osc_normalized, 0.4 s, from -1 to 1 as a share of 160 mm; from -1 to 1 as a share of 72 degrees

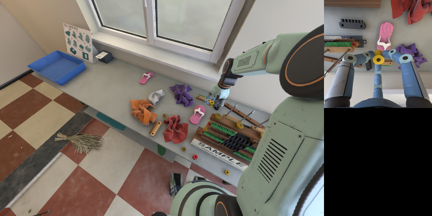R 481 -27 218, 0 1 -100, 77 64 0, 23, tips 0 -18 146, 18 10 147, -18 10 146. Base. Camera 42 220 774, 54 8 -84, 14 -99 0

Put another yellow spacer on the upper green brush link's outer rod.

[-0.068, -0.542, 0.394, -0.002, 0.002, 0.000, 0.88, 0.000, 0.000, 0.000, 0.000, 0.000, 0.000, 0.000, 0.000, 0.000, 0.000, 0.000, 0.000]
